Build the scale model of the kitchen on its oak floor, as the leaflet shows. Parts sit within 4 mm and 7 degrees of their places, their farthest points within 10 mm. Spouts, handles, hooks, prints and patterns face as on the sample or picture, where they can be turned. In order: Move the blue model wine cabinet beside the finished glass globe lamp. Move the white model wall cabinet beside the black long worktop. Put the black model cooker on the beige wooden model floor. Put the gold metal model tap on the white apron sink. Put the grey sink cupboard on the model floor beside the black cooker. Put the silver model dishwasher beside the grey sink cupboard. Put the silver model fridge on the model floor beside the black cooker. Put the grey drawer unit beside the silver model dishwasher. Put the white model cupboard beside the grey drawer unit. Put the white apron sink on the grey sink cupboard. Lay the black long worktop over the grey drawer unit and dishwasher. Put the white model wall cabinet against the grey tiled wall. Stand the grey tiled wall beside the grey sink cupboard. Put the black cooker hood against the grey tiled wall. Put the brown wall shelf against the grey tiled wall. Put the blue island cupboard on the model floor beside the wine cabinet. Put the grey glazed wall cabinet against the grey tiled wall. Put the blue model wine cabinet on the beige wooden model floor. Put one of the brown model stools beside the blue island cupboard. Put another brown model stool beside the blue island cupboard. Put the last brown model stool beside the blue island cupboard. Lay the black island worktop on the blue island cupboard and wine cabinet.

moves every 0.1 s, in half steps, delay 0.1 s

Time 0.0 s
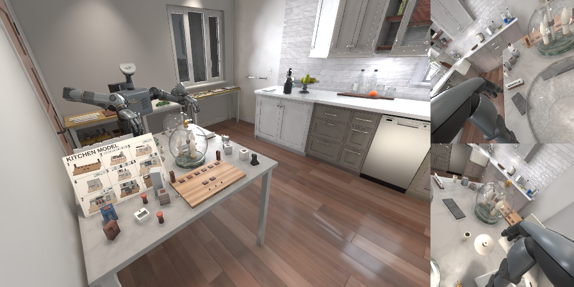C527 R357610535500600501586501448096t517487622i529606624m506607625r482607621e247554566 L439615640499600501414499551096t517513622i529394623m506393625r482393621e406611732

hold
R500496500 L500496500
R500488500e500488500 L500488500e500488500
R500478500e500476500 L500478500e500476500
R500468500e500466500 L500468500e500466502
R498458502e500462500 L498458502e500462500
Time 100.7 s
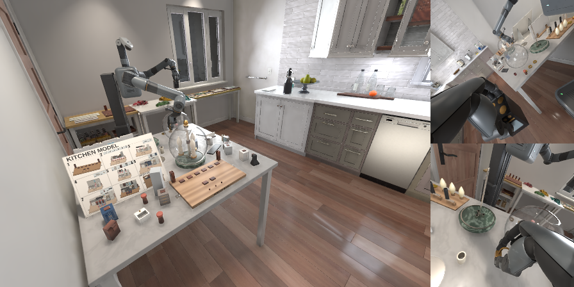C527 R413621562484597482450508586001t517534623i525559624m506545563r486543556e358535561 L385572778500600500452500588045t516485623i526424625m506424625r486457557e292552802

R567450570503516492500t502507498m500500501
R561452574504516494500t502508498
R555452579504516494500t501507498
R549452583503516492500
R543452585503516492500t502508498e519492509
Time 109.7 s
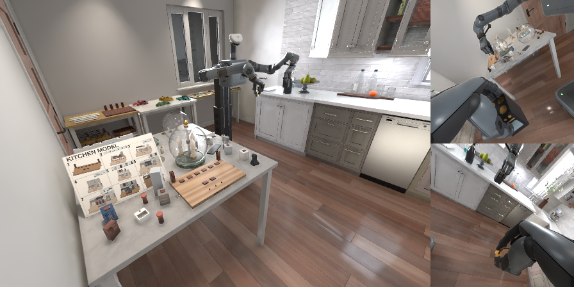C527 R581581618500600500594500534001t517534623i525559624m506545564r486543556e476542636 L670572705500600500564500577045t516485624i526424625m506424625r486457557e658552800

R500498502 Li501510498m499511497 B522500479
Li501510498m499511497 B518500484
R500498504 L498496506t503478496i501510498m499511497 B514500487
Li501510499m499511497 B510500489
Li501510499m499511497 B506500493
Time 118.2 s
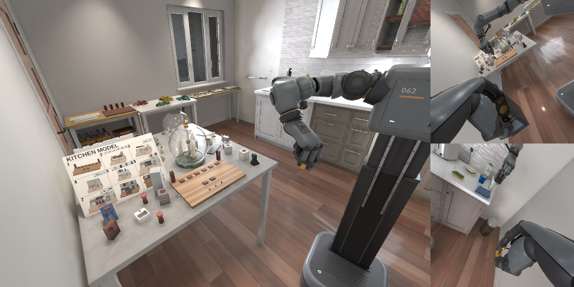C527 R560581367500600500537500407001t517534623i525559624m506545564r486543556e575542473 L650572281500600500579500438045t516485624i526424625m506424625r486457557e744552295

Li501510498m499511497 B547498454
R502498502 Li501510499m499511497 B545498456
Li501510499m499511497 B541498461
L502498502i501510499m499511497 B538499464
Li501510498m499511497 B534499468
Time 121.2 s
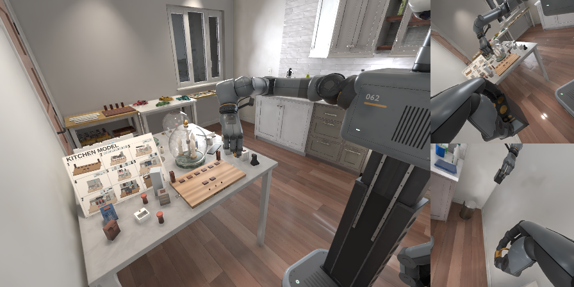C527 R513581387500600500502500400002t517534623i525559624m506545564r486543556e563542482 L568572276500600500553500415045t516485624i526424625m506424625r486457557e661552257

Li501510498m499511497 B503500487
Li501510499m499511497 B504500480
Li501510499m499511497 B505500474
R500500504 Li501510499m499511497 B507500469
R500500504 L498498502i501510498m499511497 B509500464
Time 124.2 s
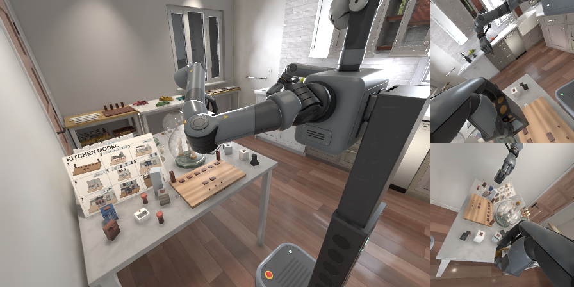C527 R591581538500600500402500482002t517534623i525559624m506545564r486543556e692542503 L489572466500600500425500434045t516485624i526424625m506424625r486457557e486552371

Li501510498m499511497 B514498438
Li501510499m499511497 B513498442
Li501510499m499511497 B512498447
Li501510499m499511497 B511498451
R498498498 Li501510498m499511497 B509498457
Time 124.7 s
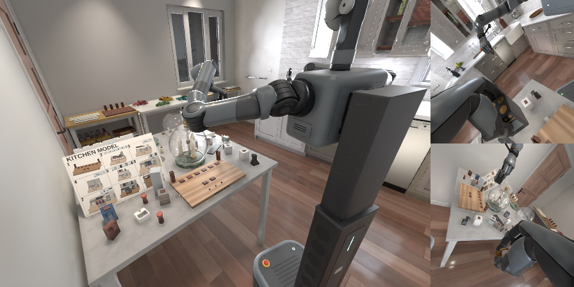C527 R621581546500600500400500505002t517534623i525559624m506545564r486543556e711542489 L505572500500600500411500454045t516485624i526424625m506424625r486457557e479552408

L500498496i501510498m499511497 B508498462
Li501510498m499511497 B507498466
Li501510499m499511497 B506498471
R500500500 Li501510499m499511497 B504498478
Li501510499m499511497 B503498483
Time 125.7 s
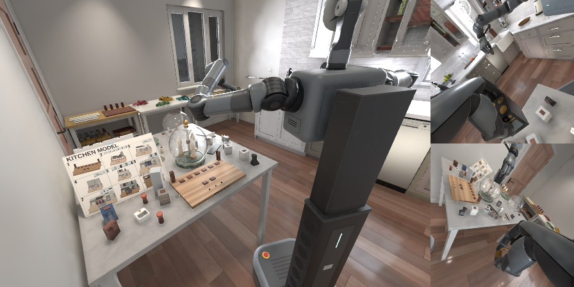C527 R643581548500600500402500522002t517534623i525559624m506545564r486543556e722542476 L521572522500600500405500469045t516485624i526424625m506424625r486457557e480552435

Li501510499m499511497
Li501510499m499511497
Li501510498m499511497
Li501510498m499511497
Li501510498m499511497
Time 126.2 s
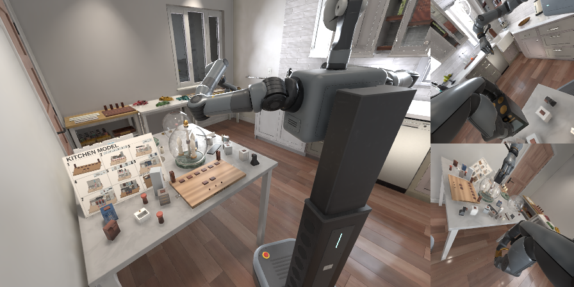C527 R643581548500600500403500522002t517534623i525559624m506545564r486543556e722542476 L521572522500600500405500470045t516485624i526424625m506424625r486457557e480552436

Li501510499m499511497
Li501510499m499511497 B500500500
Li501510499m498511497
Li501510498m498511497
Li501510498m498511497
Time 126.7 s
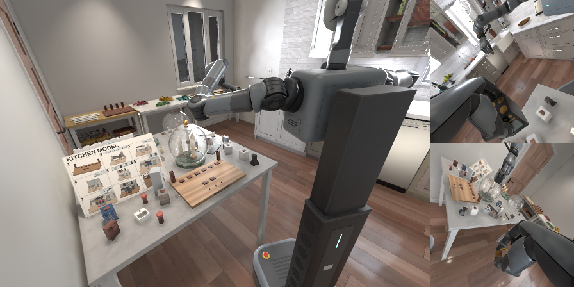C527 R643581548500600500403500522002t517534623i525559624m506545564r486543556e722542475 L521572522500600500405500470045t516485624i526424625m506424625r486457557e480552436

Li501510498m498511497
Li501510498m498511497
Li501510499m498511497 B504500507
Li501510499m498511497 B509500516
Li501510499m498511497 B512500524
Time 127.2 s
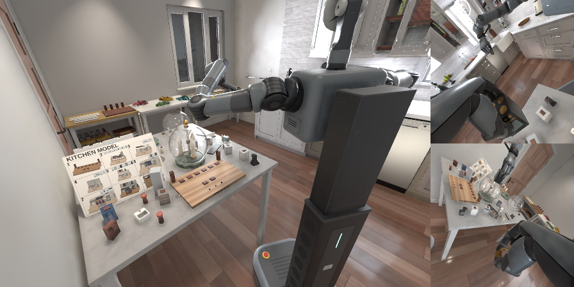C527 R643581548500600500403500522002t517534623i525559624m506545564r486543556e722542476 L521572522500600500405500470045t516485624i526424624m506424625r486457557e480552436

L496502504i501510498m498511497 B508500522
Li501510498m498511497
L500498494i501510498m498511497
Li501510499m498511497
Li501510499m498511497
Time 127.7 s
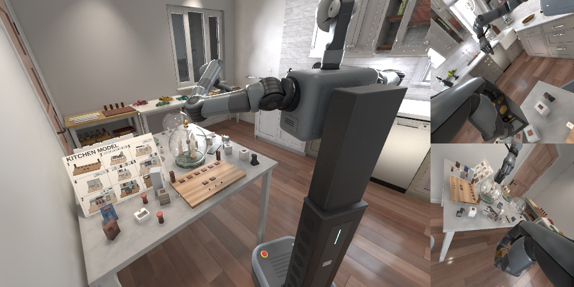C527 R634582554500600499401500517002t517534623i525559624m506545564r486543556e718542485 L514573522500600499406500465045t516485624i526424624m506424625r486457557e478552432

Li501510499m498511497
Li501510498m498511497
Li501510498m498511497
Li501510498m498511497
Li501510498m498511497
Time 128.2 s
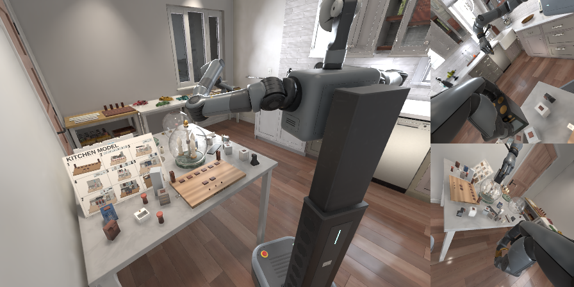C527 R636581553500600500402500518002t517534623i525559624m506545564r486543556e718542484 L515572522500600500406500465045t516485624i526424625m506424625r486457557e479552433

Li501510499m498511497
Li501510499m498511497
Li501510499m498511497
Li501510498m498511497
Li501510498m498511497
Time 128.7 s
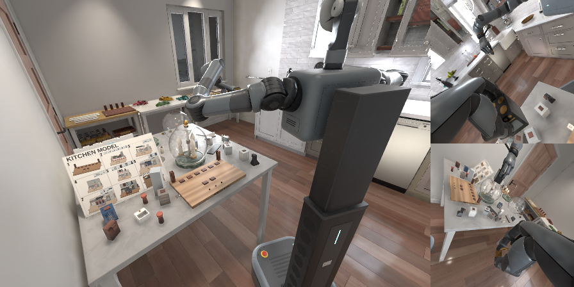C527 R636581553500600500402500518002t517534623i525559624m506545564r486543556e718542484 L516572521500600500406500465045t516485624i526424625m506424625r486457557e478552433

Li501510498m498511497
Rt502508498i499495498 L498502494500496500500i501510499m498511497
L494508492500488500500i501510499m498511497
L489512487500480502500i501510499m498511497
L485516483502474502500i501510498m498511497
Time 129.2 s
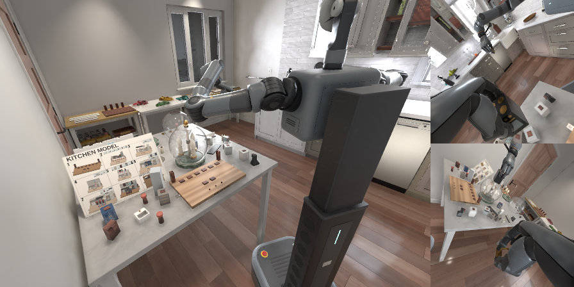C527 R636581553500600500402500518001t517534623i525559624m506545564r486543556e718542485 L515573520500600500408500461045t516485624i526424625m506424625r486457557e478552431

L483520479502468502500i501510498m498511497
L480522475502466500500i501510498m498511497
L480522475502466500500i501510498m498511497
R502500500 L481524477502466502500i501510499m498511497
R502500500 L481524479502466502500i501510499m498511497
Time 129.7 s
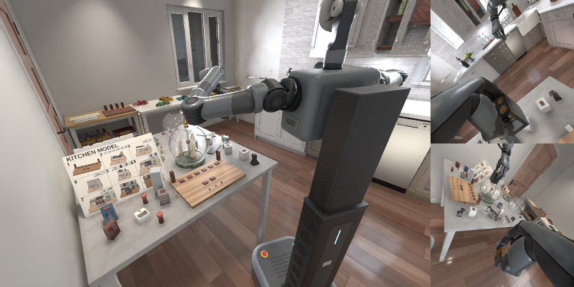C527 R636581553500600500402500518001t517535623i525560624m506545564r486543556e718542485 L510579515499600501423500436045t516485624i526424624m506424625r486457557e477549415

L481524479502466502500i501510499m498511497e504484442
L481524477502464500500i501510498m498511497
L481524477502464500500i501510498m498511497
L478526475502466502500i501510498m498511497
R498500500 L478526475502466502500i501510499m498511497
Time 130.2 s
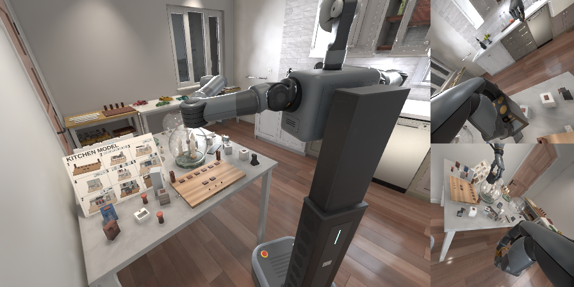C527 R636581553500600500402500518001t517535623i525560624m506545564r486543556e718542484 L504586509498600503449501414045t516485624i526424625m506424625r486457557e479547400

L481526477504464500500i501510499m498511497
R500500500 L481526477504464500500i501510499m498511497
L481526477502466500500i501510498m498511497e518516461
L481528477502466500500i501510498m498511497e518514465
L481528477502466502500i501510498m498511497
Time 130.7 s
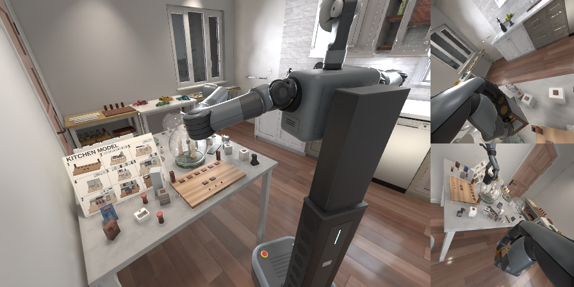C527 R636581553500600500402500518001t517535623i525560624m506545564r486543556e718542485 L498593502496600504481503402045t516485624i526424625m506424625r486457557e483553388

L479528477502466502500i501510498m498511497
L479530477504464500500i501510498m498511497
L481532477504464500500i501510499m498511497
L480534475504466500500i501510499m498511497
L478534475504466500500i501510499m498511497
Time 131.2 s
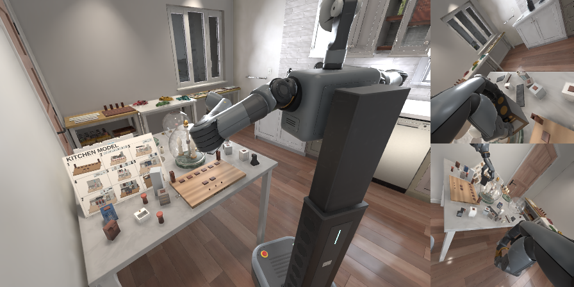C527 R636581553500600500402500518001t517535623i525560624m506545564r486543556e718542485 L493601496494600506514506401045t516485624i526424624m506424625r486457557e490560379

L479538477504464500500i501510498m498511497
L479540479504464500500i501510498m498511497
L481548477502464500500i501510498m498511497
L481556477504466500500i501510499m499511497
L481572481504472500500i501510499m499511497e535540490
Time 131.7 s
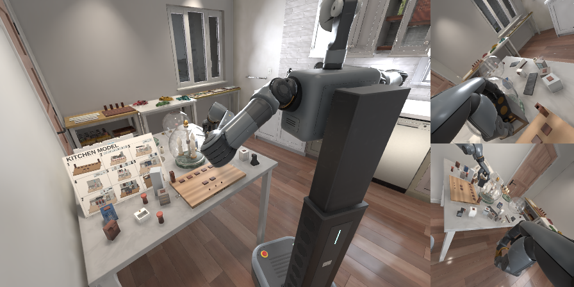C527 R636581553500600500402500518001t517535623i525560624m506545564r486543556e718542485 L487612490493599507547510412045t516485624i526424624m506424625r486457557e499571374

L485590485502478500500i501510499m499511497e534540496
L491594491500486500500i501510498m499511497e534540502
L498586496i501510498m499511497e528534504
L500568500i501510498m499511497e520524505
L498550500i501509499m499510498e514518505
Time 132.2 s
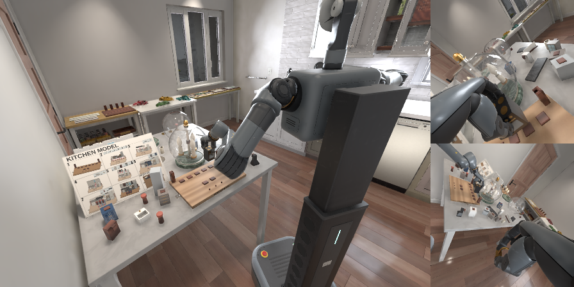C527 R636581553500600500402500518001t517535623i525560624m506545564r486543556e718542485 L484635487492599508561511422044t516485624i526424624m506425625r486457557e508582374

R498500502 L492538502i501509499m499510497e506512506
L492524504i501509499m499510497e500506504
L490514503i501510499m498510497
Li501510498m498510497
L490504503i501510498m498510497
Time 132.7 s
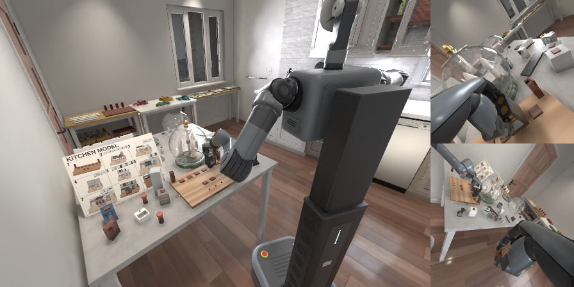C527 R636581552500600500402500518001t517535623i525560624m506545564r486543556e718542484 L485643486490599509561513422044t517485624i526424625m506425625r486457557e511585374

Li501509498m498510497
Li501509499m498510497
Li501509499m498510497
Li501509499m498510497
L492502502496498496500i501510499m498510497
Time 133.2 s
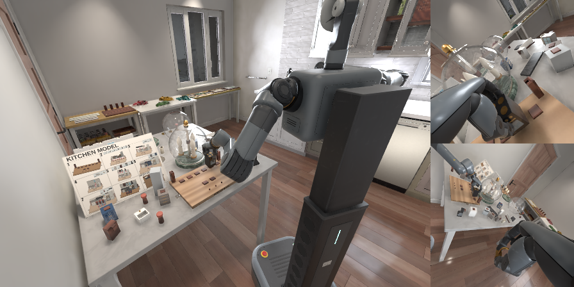C527 R637581552500600500402500518001t517535623i525560624m506545564r486543556e718542485 L485644486490599509561513422044t517485624i526424625m506425625r486457557e511585374

L496504500490498497500i501510499m498510497
L496506498i501510498m498510497
L496506500i501510498m498510497
R498500500 L496510500496500498500i501509498m498510497
L496514500i501509499m498510497
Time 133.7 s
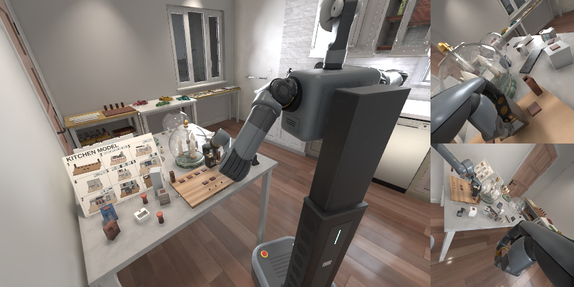C527 R636581553500600500402500518001t517535623i525560624m506545564r486543556e718542485 L485645486491599505561510422044t517485624i526424625m506425625r486457557e511586375

L496514502i501509499m498510497
L496512502i501510499m498510497
R500500500 L496508502i501510498m498510497
Li501510498m498510497
Li501510498m498511497
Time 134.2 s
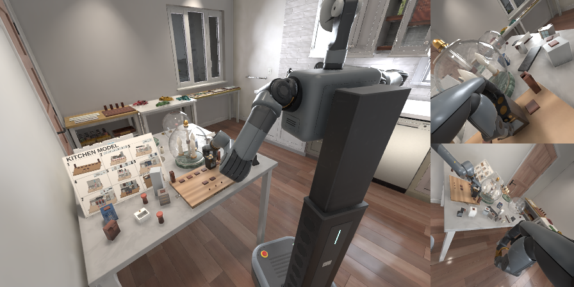C527 R636581553500600500402500518001t517535623i525560624m506545564r486543556e718542485 L485648486491599504561509422044t516485624i526424625m506424625r486457557e511587376

Li501510499m498511497
Li501510499m498511497
L498506500i501510499m498511497
Li501510499m498511497
L498500500i501510498m498511497
L500490498500500500500i501510498m498511496
L498486498i501510498m498511496
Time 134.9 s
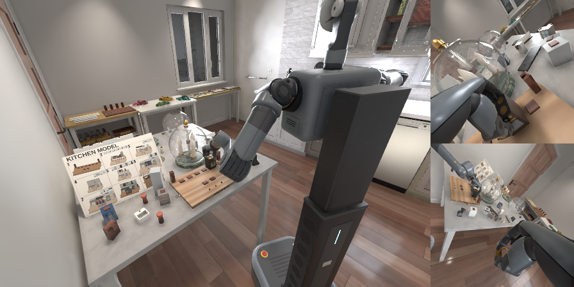C527 R636581553500600500402500518001t517535623i525560624m506545564r486543556e718542484 L485648486491600504562509422044t516485624i526424625m506424625r486457557e511587376

R498500500 L496486500498500500500i501510499m498511497
Li501509499m498510497
Li501510499m498510497
R500500500 Li501510498m498510497
Li501510498m498510497
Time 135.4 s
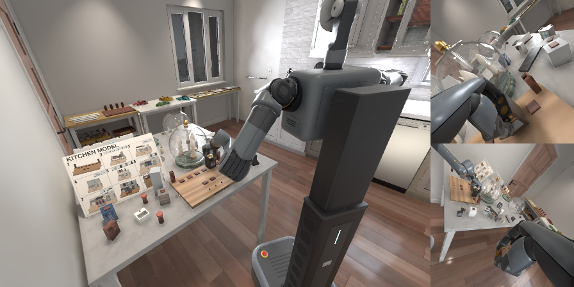C527 R636581553500600500402500518001t517535623i525560624m506545564r486543556e718542485 L485646486491600503561508422044t517485624i526424625m506425625r486457557e510586376

Li501510498m498510497
Li501509499m498510497
Lt501478496i501509499m498510497
L496494502i501509499m498510497
L496490500500500498500i501510499m498510497
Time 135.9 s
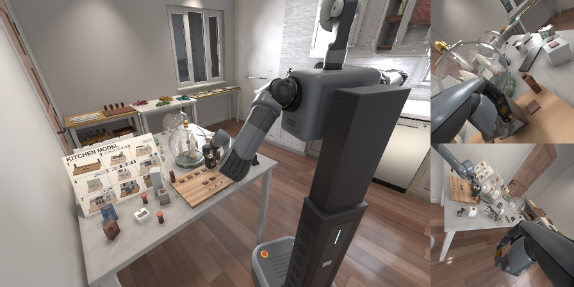C527 R636581553500600500402500518001t517535623i525560624m506545564r486543556e718542485 L485646486491600503561508422044t517485624i526424625m506425625r486457557e510586376

L496490500502502496500i501510499m499510497
L494492502i501510498m499510497
Li501510498m498510497
L496498502i501509498m499510497
L496506502i501509499m498510497
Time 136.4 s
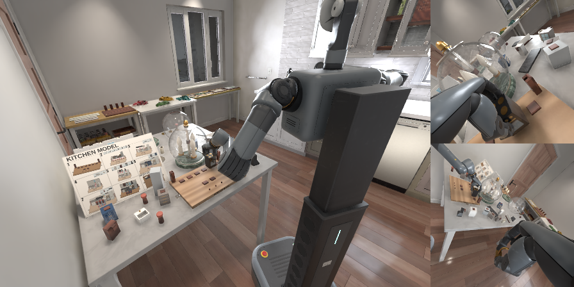C527 R636581553500600500402500518001t517535623i525560624m506545564r486543556e718542485 L485645485492600504561508421044t517485624i526424625m506425625r486457557e510585375

L496514504i501509499m498510497
L496518504i501509499m498510497
L494514502i501510499m498510497
L496510502i501510499m498510497
L496506500i501510498m498510497
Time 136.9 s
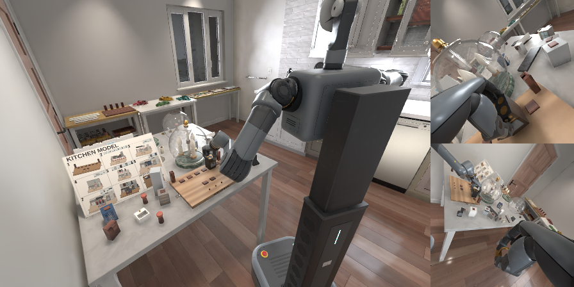C527 R636581553500600500402500518001t517535623i525560624m506545564r486543556e718542485 L485648486492600505561509421044t517485624i526424625m506425625r486457557e511586376

L496508500i501510498m498510497
Li501510498m498511497
Li501510499m498511497
Li501510499m498511497
Lt501479496i500509499m499510497
Lt500490499i501505499m499505499
Lt500501500i500500499m500501500
Lt500501500i500499500m500499500
Lt500501500i500499500m500498500
Lt500502500i500498500m500497500
Lt500503500i500497500m500496500
